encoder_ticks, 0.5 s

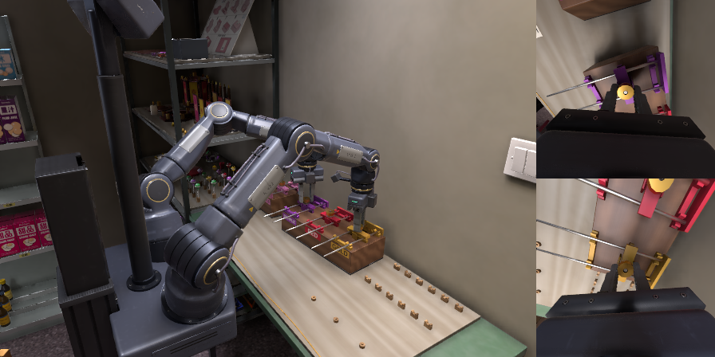R joints -21 57 -21 60 -2 68 71, 614 -117 940, 1 0 -100, 87 49 1, 26. L joints 8 55 35 68 -49 76 -74, 590 135 939, 0 0 -100, 95 -31 0, 28. Torso joints 518. Base. Camera -138 -882 1522, 45 81 -37, 87 -50 -2
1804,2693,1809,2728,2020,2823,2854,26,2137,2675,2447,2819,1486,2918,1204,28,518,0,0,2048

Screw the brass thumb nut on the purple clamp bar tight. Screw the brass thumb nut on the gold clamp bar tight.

1735,2725,1656,2726,2158,2831,3507,0,2181,2706,2546,2821,1407,2958,562,0,518,0,0,2048
